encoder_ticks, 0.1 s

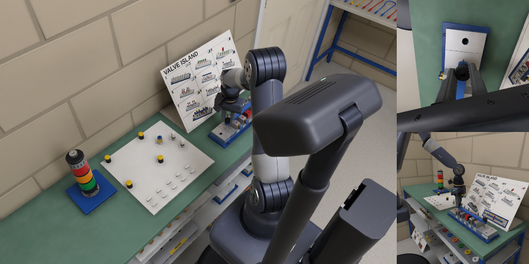R joints 32 38 91 -1 50 -146, 435 -238 896, 0 -1 -100, 91 42 0, 23. Torso joints 498. Base. Camera -132 506 1904, 46 -46 -76, -71 -71 0
2413,2484,3086,2040,2617,382,23,498,0,0,2048

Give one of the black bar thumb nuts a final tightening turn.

2412,2485,3083,2039,2622,594,0,498,0,0,2048
